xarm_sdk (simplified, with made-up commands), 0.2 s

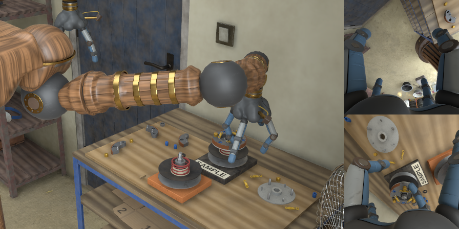R 610 -601 154, 0 0 -100, -4 100 0, 78, tips 0 -56 179, 146 0 158, 0 41 174, -146 0 157. L 665 186 313, 0 0 -100, 0 -100 0, 195, tips 0 110 179, 110 0 179, 0 -110 179, -110 0 179. Camera -689 -1043 900, 79 44 -43, 50 -87 2
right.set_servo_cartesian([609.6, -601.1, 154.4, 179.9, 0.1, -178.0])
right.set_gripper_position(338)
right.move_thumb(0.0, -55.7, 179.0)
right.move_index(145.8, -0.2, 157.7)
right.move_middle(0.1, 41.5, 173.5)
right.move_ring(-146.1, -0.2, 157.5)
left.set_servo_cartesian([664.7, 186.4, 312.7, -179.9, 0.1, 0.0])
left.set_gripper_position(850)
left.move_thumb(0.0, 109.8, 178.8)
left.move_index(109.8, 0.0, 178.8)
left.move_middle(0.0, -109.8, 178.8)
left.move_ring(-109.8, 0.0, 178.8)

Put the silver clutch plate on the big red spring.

right.set_servo_cartesian([605.2, -638.3, 138.0, 180.3, 0.1, -183.0])
right.set_gripper_position(255)
right.move_thumb(0.0, -43.7, 176.0)
right.move_index(146.4, -0.2, 157.8)
right.move_middle(0.1, 31.5, 163.5)
right.move_ring(-146.2, -0.3, 157.7)
left.set_servo_cartesian([664.6, 186.3, 312.4, -179.9, 0.1, 0.0])
